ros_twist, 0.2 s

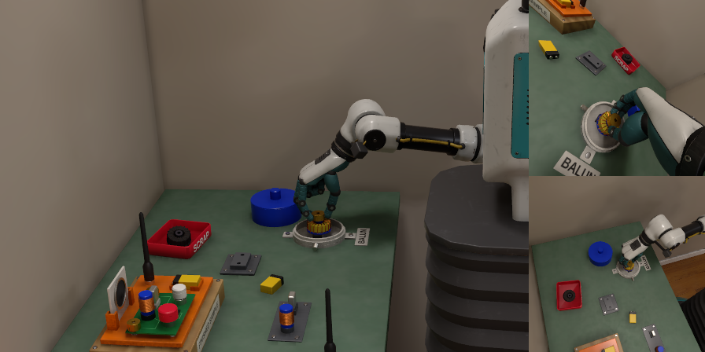R 402 -342 54, 0 0 -100, 99 17 0, 19, tips 14 31 124, 24 65 125, 6 65 125, -10 40 61, -21 39 55. Base. Camera 65 1303 827, 24 -89 -38, -97 -24 -6

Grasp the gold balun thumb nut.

twist: {linear: {x: -0.001, y: 0.004, z: 0.001}, angular: {x: -0.01, y: -0.01, z: -1.86}}
gripper: {position: 0.004}
thumb: {thumb_x: 0.000, thumb_y: 0.000, thumb_z: 0.000}
index: {index_x: 0.000, index_y: 0.000, index_z: 0.000}
middle: {middle_x: 0.000, middle_y: 0.000, middle_z: 0.000}
ring: {ring_x: 0.000, ring_y: 0.000, ring_z: -0.005}
little: {little_x: -0.001, little_y: 0.001, little_z: -0.006}
cmd_vel: {linear: {x: 0.000, y: 0.000}, angular: {z: 0.00}}
